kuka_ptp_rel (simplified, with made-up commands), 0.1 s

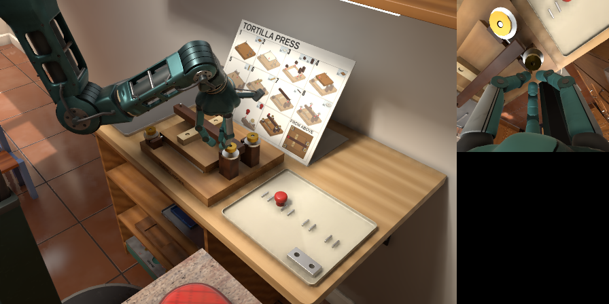R joints 47 6 115 36 -97 130, 382 -208 147, 0 0 -100, -96 -27 0, 12, tips 0 -13 154, 13 8 154, -13 8 154. Torso joints 838. Base. Camera -172 -780 723, 57 55 -61, 69 -72 -1

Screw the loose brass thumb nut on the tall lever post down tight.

PTP_REL {A1 -0.02, A2 -0.04, A3 0.07, A4 -0.01, A5 -0.01, A6 0.02}
GRIP(0.0)
